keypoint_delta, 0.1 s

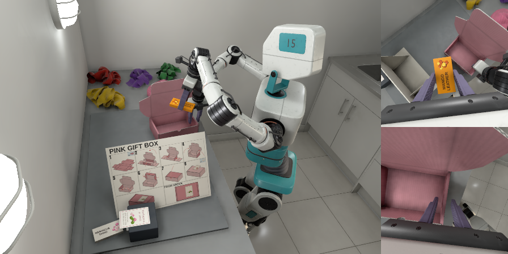R 75 975 1269, -6 99 16, 91 -1 41, 41. L 6 731 1074, -25 97 7, 28 0 96, 55. Base. Camera 1932, 4 63 78, 100 -6 0

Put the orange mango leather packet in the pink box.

R501533499499500500499501500 L500499500499501496501501504
